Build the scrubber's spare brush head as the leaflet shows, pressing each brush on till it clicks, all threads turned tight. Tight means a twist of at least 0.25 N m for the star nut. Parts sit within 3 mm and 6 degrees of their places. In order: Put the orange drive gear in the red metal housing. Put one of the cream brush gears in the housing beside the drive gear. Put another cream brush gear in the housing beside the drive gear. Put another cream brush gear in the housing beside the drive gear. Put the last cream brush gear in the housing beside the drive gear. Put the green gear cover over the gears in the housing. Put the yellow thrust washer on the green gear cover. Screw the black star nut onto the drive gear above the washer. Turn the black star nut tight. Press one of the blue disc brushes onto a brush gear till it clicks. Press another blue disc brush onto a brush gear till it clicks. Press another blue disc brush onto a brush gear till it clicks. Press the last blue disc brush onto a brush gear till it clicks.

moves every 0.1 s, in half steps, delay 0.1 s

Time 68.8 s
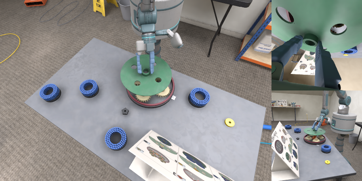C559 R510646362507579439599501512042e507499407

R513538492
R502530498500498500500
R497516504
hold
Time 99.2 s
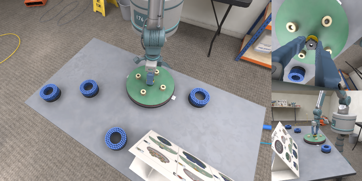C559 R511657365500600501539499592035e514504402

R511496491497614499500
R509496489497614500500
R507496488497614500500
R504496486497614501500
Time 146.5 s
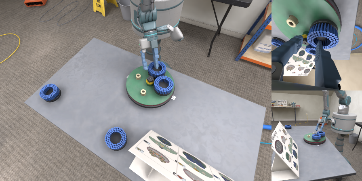C559 R514647374514581444597500524051e504500407

R414484491500544500500
R398492490500554500500
R390498491500556500500
R388498490500558500500
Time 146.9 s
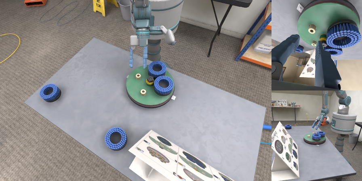C559 R494646372494581442599499489051e498498410

R388500492500558500500
R387498490500558500500
R387500491501556502500
R387500492501556502500
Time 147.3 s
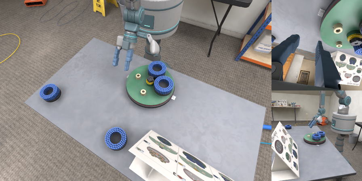C559 R473646370475582448589498454051e493498411

R388500493501554502500
R387498493500552500500
R387498492499550501500
R389498492499544501500
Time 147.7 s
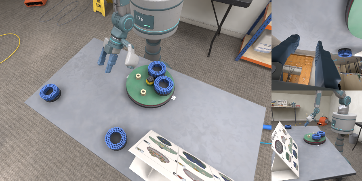C559 R446646368456582464562499421051e485501412

R392500492502532501500
R392500491502522501500
R392498491499516502500
R392498490499514502500
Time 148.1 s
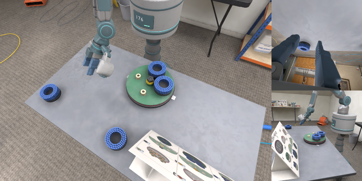C559 R424647366450582473546499411051e475505414

R392500489499512502500
R394506486500512500500
R396510483500512500500
R399514478499510502500
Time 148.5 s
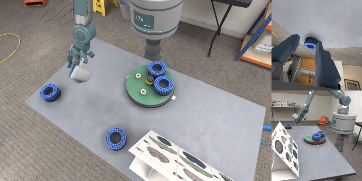C559 R403648363448582478538499408051e467511415

R400520475499508502500
R403524473499506502500
R409524475499506502500
R422522476499506502500
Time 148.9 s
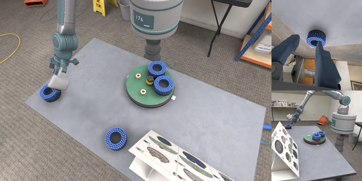C559 R380654357447583482532500405051e456527415

R443516482
R466508489
R487502496499500502500
R498498499
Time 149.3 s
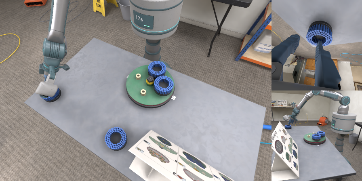C559 R371657354446582483530500405051e452536415

hold
hold
hold
hold
R506498502
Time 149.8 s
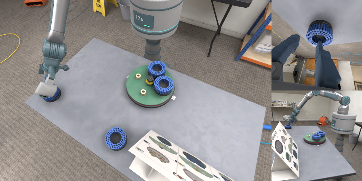C559 R371657354446582483530500405051e452536415

hold
hold
hold
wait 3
R497506503
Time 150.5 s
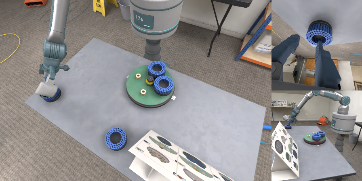C559 R371657354446582483530500405051e452536415

R489518501
R485534500
R486542498499500502500
R490540499
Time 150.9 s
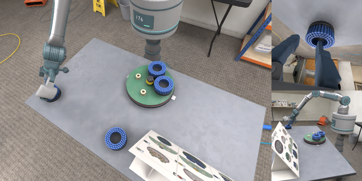C559 R368664354446582483530500405051e451544414

R494528498
R500512500
hold
hold
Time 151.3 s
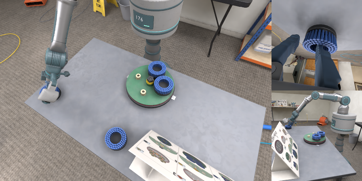C559 R367668353445582483530500405051e450548414

R503496503500500500460
R503496503500500500460
R503496503500500500460
R504498501500500500460
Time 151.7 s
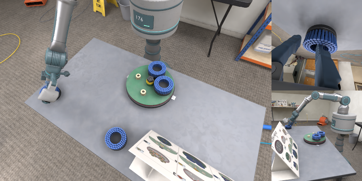C559 R367668354446582483530500405038e450548414

R504498501500500500469
hold
hold
hold
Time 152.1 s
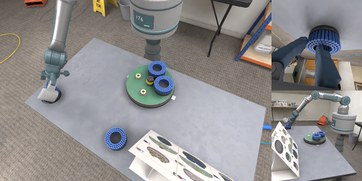C559 R367668354446582482530499405029e450548414

R504486501
R508472500
R525450499499498502500
R548440500499496502500
